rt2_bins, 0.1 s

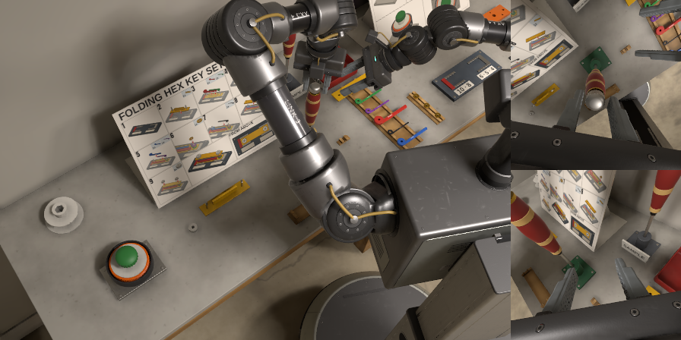R 526 101 218, 14 74 -66, 98 -18 0, 55. L 457 206 308, 0 0 -100, -42 -91 0, 36. Camera -362 518 1359, 50 -10 -86, -19 -98 0

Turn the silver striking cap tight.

0 128 128 128 128 128 128 127 128 128 128 128 128 169 172
